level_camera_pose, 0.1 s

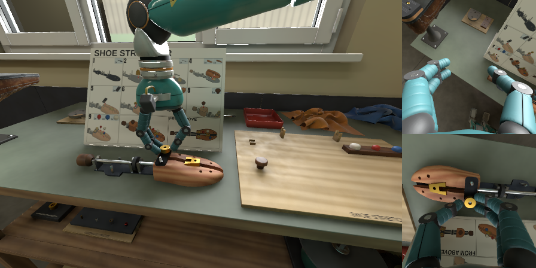R -80 187 304, 0 100 -2, -100 0 -3, 20, tips 0 -20 145, 12 18 147, -12 18 146. L -395 -6 264, -23 79 58, 93 0 37, 69, tips 0 44 145, 12 -43 147, -12 -43 147. Base. Head -7 28. Camera 253, 0 46 89, 100 0 0
R480547326500600498400500497020t500500500i500500500m500500500 L401498316477579558593500537069t500500500i500500500m500500500 B500500500 E500500

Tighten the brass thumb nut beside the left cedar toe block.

R480547326500600498400500497024t500499500i500503500m500503500 L401498316477579558593500537070
